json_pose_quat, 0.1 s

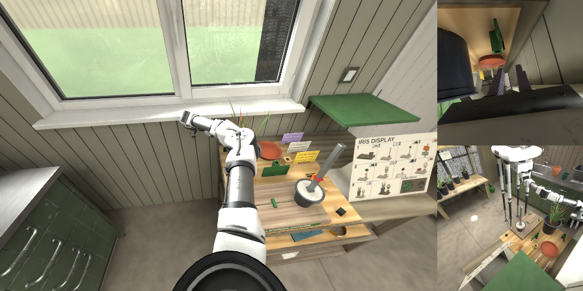R 938 108 153, 42 -65 -63, 84 54 0, 26. Base. Head 9 42. Camera 253 13 683, 73 12 -67, 16 -99 0
{"arm": {"position": [0.938, 0.108, 0.153], "rotation": [0.378, 0.436, 0.791, -0.206], "gripper": 0.026}, "base": [0.000, 0.000, 0.000], "head": [0.158, 0.734]}

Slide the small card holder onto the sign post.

{"arm": {"position": [0.934, 0.097, 0.111], "rotation": [0.341, 0.460, 0.795, -0.199]}}
